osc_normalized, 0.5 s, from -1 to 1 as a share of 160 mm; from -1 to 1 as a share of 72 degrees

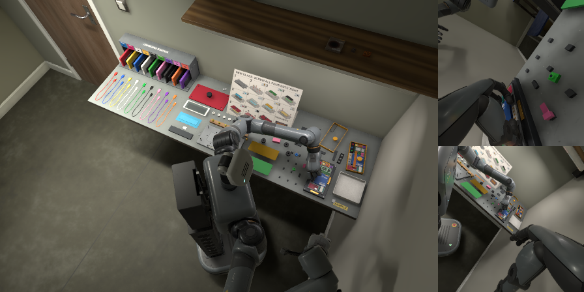R 276 -317 1179, -4 -24 -97, 65 73 -21, 96, tips 17 -13 122, 29 106 123, 6 107 125, -18 107 121. L 512 92 832, 35 -28 -89, 48 87 -8, 17, tips 17 -23 108, 26 -69 109, 6 -44 72, -13 -40 64. Base. Camera 14 -427 2304, 2 48 -88, 98 -20 -8

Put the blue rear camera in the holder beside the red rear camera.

[0.000, 0.000, 0.000, 0.000, 0.000, 0.000, -1.00, 0.000, 0.000, 0.000, 0.000, 0.000, 0.000, 0.000, 0.000, 0.000, 0.000, 0.000, 0.000, -0.123, 0.364, 0.056, 0.068, 0.140, 0.304, 0.79, 0.000, -0.007, 0.000, -0.003, 0.017, -0.003, 0.000, 0.000, 0.000, 0.000, 0.000, 0.000, 0.000, 0.000, 0.000]
